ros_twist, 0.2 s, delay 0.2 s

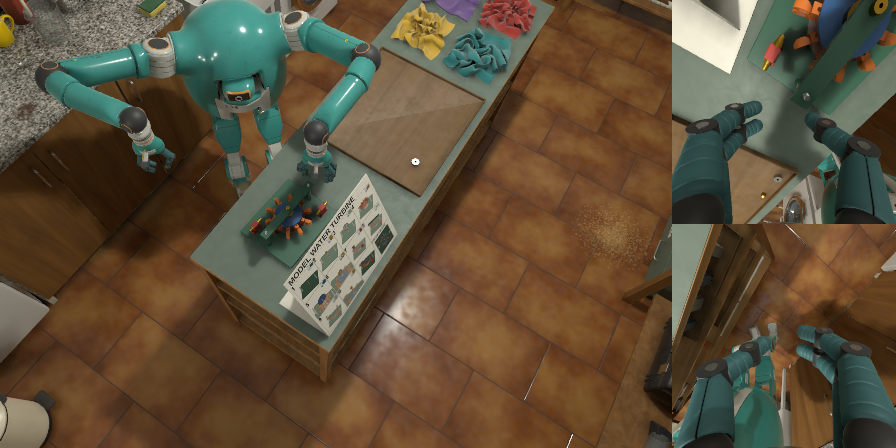R 387 -312 175, 1 0 -100, -18 -98 -1, 28, tips 0 -23 145, 12 22 147, -12 22 147. L 542 167 149, 1 0 -100, -37 -93 0, 47, tips 0 32 146, 12 -32 147, -12 -32 147. Base. Camera 1327 -32 1520, -40 14 -91, 28 96 2

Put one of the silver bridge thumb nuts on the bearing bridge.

right_twist: {linear: {x: 0.000, y: 0.000, z: 0.000}, angular: {x: 0.00, y: 0.00, z: 0.00}}
right_gripper: {position: 0.029}
right_thumb: {thumb_x: 0.000, thumb_y: 0.000, thumb_z: 0.000}
right_index: {index_x: 0.000, index_y: 0.000, index_z: 0.000}
right_middle: {middle_x: 0.000, middle_y: 0.000, middle_z: 0.000}
left_twist: {linear: {x: -0.066, y: 0.230, z: -0.044}, angular: {x: 0.00, y: -0.03, z: 0.99}}
left_gripper: {position: 0.047}
left_thumb: {thumb_x: 0.000, thumb_y: 0.000, thumb_z: 0.000}
left_index: {index_x: 0.000, index_y: 0.000, index_z: 0.000}
left_middle: {middle_x: 0.000, middle_y: 0.000, middle_z: 0.000}
cmd_vel: {linear: {x: 0.000, y: 0.000}, angular: {z: 0.00}}
